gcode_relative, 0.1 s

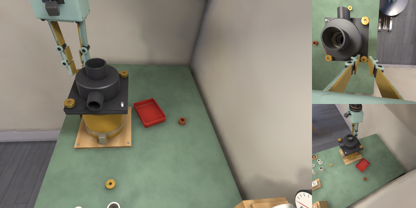R 780 -407 228, -2 -2 -100, 11 99 -3, 35. Camera 250 -584 581, 70 -14 -70, -10 -99 9

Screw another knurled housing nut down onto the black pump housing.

G91 G1 X0.0 Y0.0 Z5.6 A0.1 B0.2 C7.7 S41.3
